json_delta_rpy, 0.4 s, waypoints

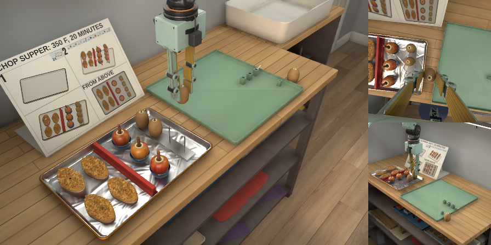R 811 226 150, 1 -1 -100, 4 -100 1, 43. Camera 211 810 728, 54 -53 -65, -71 -71 -1

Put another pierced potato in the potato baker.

{"arm": {"position": {"x": -40.4, "y": 95.0, "z": -0.5}, "rotation": {"roll": 0.6, "pitch": 0.8, "yaw": 0.6}, "grip": 0.21}}
